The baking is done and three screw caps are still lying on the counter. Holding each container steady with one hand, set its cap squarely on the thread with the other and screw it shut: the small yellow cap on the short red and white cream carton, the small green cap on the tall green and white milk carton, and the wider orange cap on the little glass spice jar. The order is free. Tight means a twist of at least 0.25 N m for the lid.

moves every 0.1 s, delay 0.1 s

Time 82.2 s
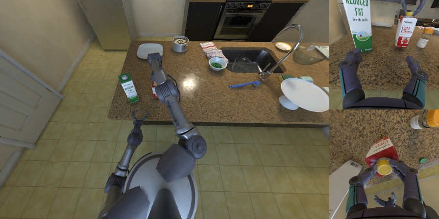C560 R488636381500600500593500463018t500485595i508513596m492515596e503592327 L460653333505510599600500495076t500544596i508457597m492457597e440660239

R516506500500497500500
R508507499
R502507499
R500505499
R500503500
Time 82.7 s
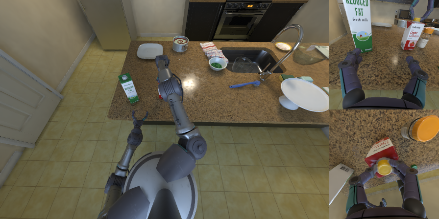C560 R494640381500600500594500466018t500485595i508513596m492515596e504590327 L460653333505510599600500495076t500544596i508457597m492457597e440660239

hold
hold
hold
R500501499t500519491i500486494m500482492 L498493499t500503500i500497500m500496500
Rt500501500i500499500m500499500 L495484497500499499500t500506500i500494500m500493500
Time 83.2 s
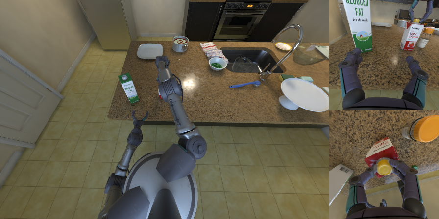C560 R494641381500600500594500466018t500485595i508513596m492515596e504591327 L460652333505511599600500495076t500544596i508457597m492457597e439660240

Rt500499500i500501500m500501500 L492472493e488494502
R500500500 L491462490501500499500e483491504
R500494500t500500499m500501500 L493457486501501500500e480487504
R499486499501499500500i500500499m500501500 L495459484500502501500e481486505
R498473498503497501500t500496500i500504500m500505500 L498469486499502501500
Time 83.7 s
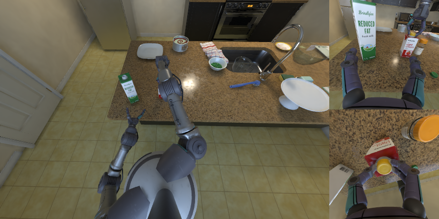C560 R494639381500600500594500466024t500482595i508516597m492517596e504589327 L456634328505510599600499495083t500550596i508451597m492450597e430654241

R494463497504494502500t500492500i500510500m500508500 L500480489499502500500
R487457495507489503500t500488501i500513501m500511500 L500490494
R479456492511485504500t500487500i500514500m500512500
R471460488514482504500t500487500i500513500m500512500
R463467486515481504500t500488500i500513500m500512500
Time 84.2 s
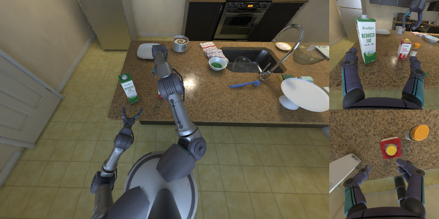C560 R487618379494599513599508485048t500470596i508529597m492529597e502575317 L456627324508511599600499492083t500550596i508451597m492450597e427652242

R457474484516481503500t500488500i500512500m500512500
R454480483516481502500t500488500i500512500m500512500
R452486482517482501500t500490500i500511500m500511500
R451492482517483500500t500493500m500508500
R452499483516483499500
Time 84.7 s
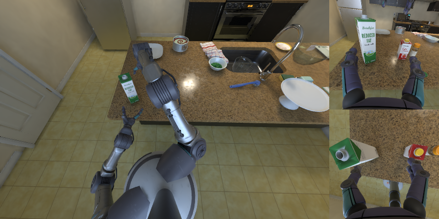C560 R463607370481590538597510524083t500452596i508547597m492547597e493568302 L456627324508511599600499492083t500550596i508451597m492450597e427652242

R456503485515485498500
R468505488512489499500
R480505492508493499500
R490502496504496500500
R497501499
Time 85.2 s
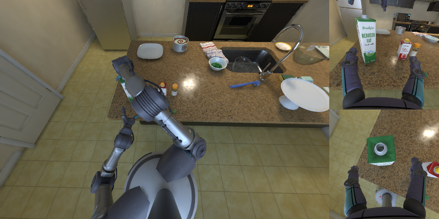C560 R445608364474581552589500545083t500450596i508549597m492550597e487569296 L456627324508511599600499492083t500550596i508451597m492450597e427652242

R500500500500500500500
hold
R500501501
R499505504
R497511508500501500500
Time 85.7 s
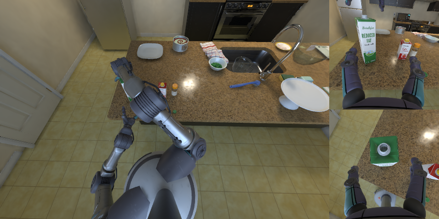C560 R444609365473581552589500545083t500450596i508549597m492550597e486570297 L456627324508511599600499492083t500550596i508451597m492450597e427652242

R494519513
R492525516
R493524516
R494520513
R496513509
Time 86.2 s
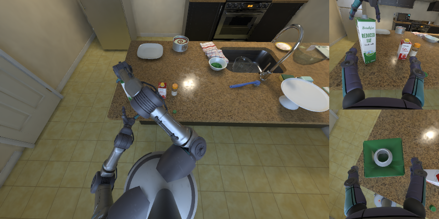C560 R441620372474581552590500545083t500450596i508549597m492550597e483579304 L456627324508511599600499492083t500550596i508451597m492450597e427652242

R497507505
hold
R500500500
hold
hold
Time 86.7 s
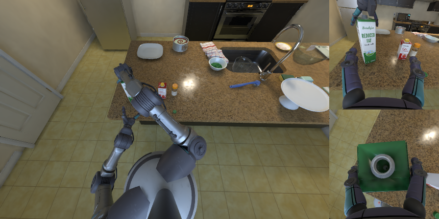C560 R440623374474581553590500545083t500450596i508549597m492550597e483581306 L456627324508511599600499492083t500550596i508451597m492450597e427652242

Rt500502500i500498500m500498500
Rt500505500i500495500m500495500
Rt500505500
Rt500505500i500496500m500496500
Rt500504500i500496500m500496500
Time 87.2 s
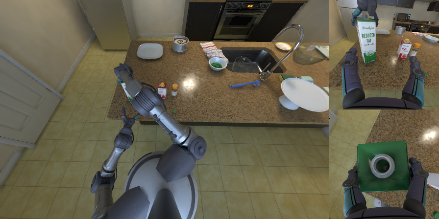C560 R440623374474581553590500545079t500455596i508544597m492545597e483581306 L456627324508511599600499492083t500550596i508451597m492450597e427652242

Rt500504500m500496500
Rt500503500i500497500m500496500
Rt500503500i500497500m500497500
Ri500497500m500497500
Rt500503500i500497500m500496500
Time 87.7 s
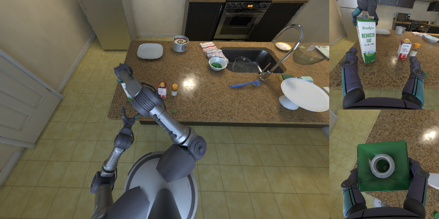C560 R440623374474581553590500545068t500460596i508539597m492539597e483581306 L456627324508511599600499492083t500550596i508451597m492450597e427652242

Rt500503500i500497500
Rt500498500i500497500m500497500
Ri500497500m500501500
Rt500506501i500497500m500496500
Rt500520500i500487500m500487500
